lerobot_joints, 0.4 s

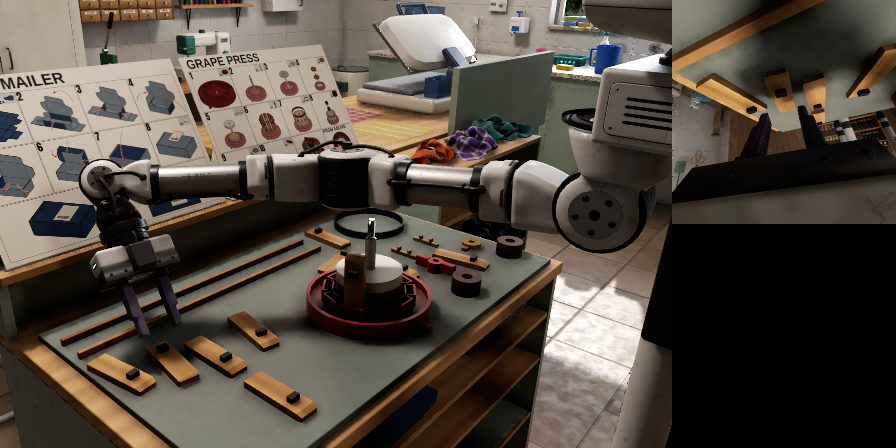R joints -7 85 -86 43 -61 108 -116, 710 356 949, -63 10 -77, -15 -99 -1, 39. Torso joints 676. Base. Camera 30 767 1412, 60 -71 -37, -76 -65 2
{"j1.pos": -7.3, "j2.pos": 85.4, "j3.pos": -86.2, "j4.pos": 42.9, "j5.pos": -60.6, "j6.pos": 108.5, "j7.pos": -115.7, "grip.pos": 35, "t1.pos": 676.4, "forward.pos": 0.0, "left.pos": 0.0, "turn_left.pos": 0.0}

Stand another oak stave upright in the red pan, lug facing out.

{"j1.pos": -7.3, "j2.pos": 85.5, "j3.pos": -86.2, "j4.pos": 43.1, "j5.pos": -60.6, "j6.pos": 108.4, "j7.pos": -115.5, "grip.pos": 35, "t1.pos": 676.5, "forward.pos": -1.9, "left.pos": 1.5, "turn_left.pos": 0.0}
